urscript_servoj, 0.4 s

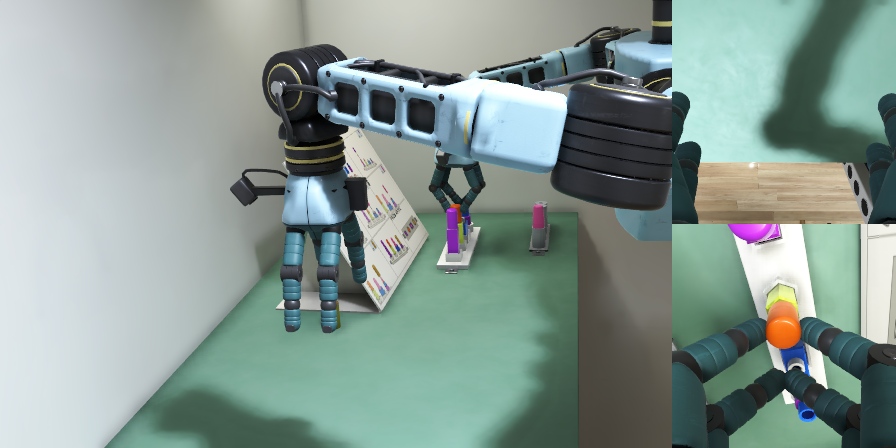R joints 49 89 -58 103 88 -81 25, 402 -467 99, 1 0 -100, 98 -21 1, 15, tips 18 -16 130, 19 16 130, -19 7 127, -19 -5 127. L joints 135 77 -124 105 102 -98 116, 424 394 249, 0 0 -100, 0 -100 0, 112, tips 19 66 131, 19 -66 131, -19 -66 131, -19 66 131. Torso joints 645. Base. Camera 170 1223 582, 27 -92 -29, -96 -25 -8
servoj([0.8482, 1.5596, -1.0044, 1.7907, 1.5299, -1.4098, 0.4434]) # right
rq_move(220) # right
set_thumb([0.018, -0.016, 0.130]) # right
set_index([0.019, 0.016, 0.130]) # right
set_middle([-0.019, 0.007, 0.127]) # right
set_ring([-0.019, -0.005, 0.127]) # right
servoj([2.3639, 1.3464, -2.1602, 1.8271, 1.7761, -1.7126, 2.0160]) # left
rq_move(0) # left
set_thumb([0.019, 0.066, 0.131]) # left
set_index([0.019, -0.066, 0.131]) # left
set_middle([-0.019, -0.066, 0.131]) # left
set_ring([-0.019, 0.066, 0.131]) # left
set_torso([0.645])
set_base([0.000, 0.000, 0.0000])

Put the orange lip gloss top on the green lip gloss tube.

servoj([0.8133, 1.6034, -0.9988, 1.8715, 1.5301, -1.3815, 1.4956]) # right
rq_move(254) # right
set_thumb([0.018, -0.005, 0.126]) # right
set_index([0.019, 0.000, 0.124]) # right
set_middle([-0.019, 0.000, 0.124]) # right
set_ring([-0.019, 0.001, 0.124]) # right
servoj([2.3633, 1.3439, -2.1601, 1.8254, 1.7770, -1.7121, 2.0163]) # left
set_base([0.000, 0.000, 0.0002])
